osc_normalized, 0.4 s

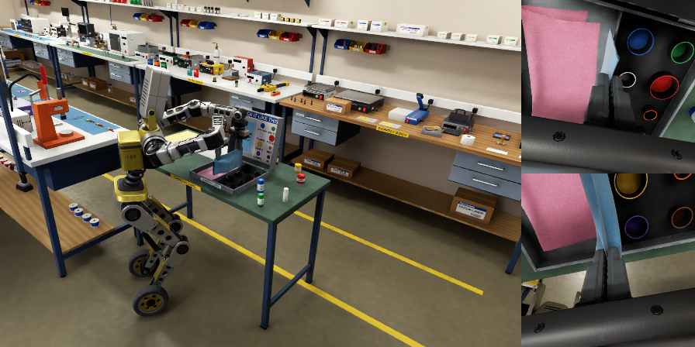R 391 -86 164, 1 0 -100, 52 -86 0, 2. L 548 9 162, 0 0 -100, 52 -86 0, 2. Base. Camera -137 -1950 1019, 35 83 -44, 93 -37 5

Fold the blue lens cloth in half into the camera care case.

[-0.026, 0.042, -0.141, -0.064, -0.036, 0.000, 0.97, -0.025, 0.043, -0.138, -0.067, -0.039, -0.004, 0.98, 0.000, 0.000, 0.000]
